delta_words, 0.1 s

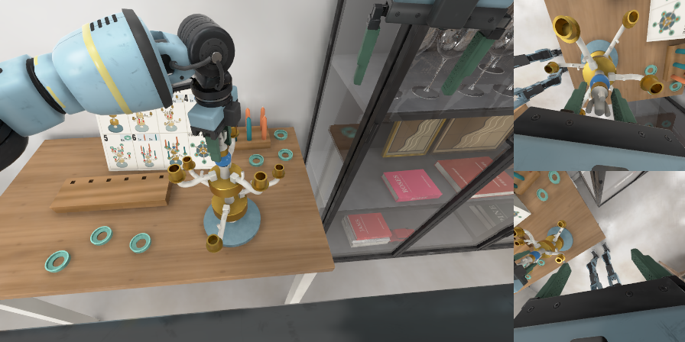R 209 162 314, 1 100 0, 97 -1 -25, 110. L -77 346 368, 0 100 0, 32 0 95, 45. Base. Camera 664, 0 75 66, 100 0 0

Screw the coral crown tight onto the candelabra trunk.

R right 0 L right 0 close 40
